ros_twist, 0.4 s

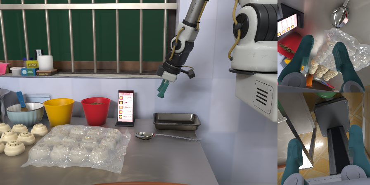R 402 21 319, 0 0 -100, 0 -100 0, 72. L 350 402 195, 25 33 -91, -97 1 -26, 30. Camera -552 437 388, 97 6 -22, 6 -100 0

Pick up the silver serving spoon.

right_twist: {linear: {x: 0.000, y: -0.001, z: 0.000}, angular: {x: 0.00, y: 0.00, z: 0.00}}
right_gripper: {position: 0.072}
left_twist: {linear: {x: 0.002, y: -0.035, z: -0.080}, angular: {x: -0.19, y: -1.02, z: 1.58}}
left_gripper: {position: 0.030}
